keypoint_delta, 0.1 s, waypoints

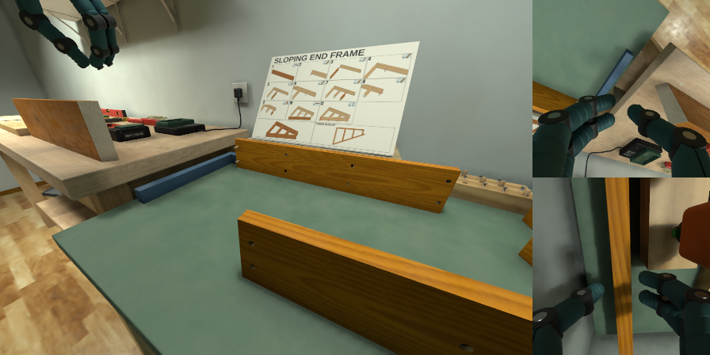R 695 109 212, -1 100 1, -87 -1 49, 36, tips 0 -27 146, 12 26 147, -12 26 146. L -271 -55 324, -1 94 33, -100 -1 0, 12, tips 0 15 146, 12 -14 146, -12 -14 147. Base. Head 0 25. Camera 232, 0 42 91, 100 0 0

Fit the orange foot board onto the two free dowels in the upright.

R500524500489500507511500493t500504499i500497500m500498500 L500501501495499499504499499t500500500i500499501m500499500 B500500500 E500498
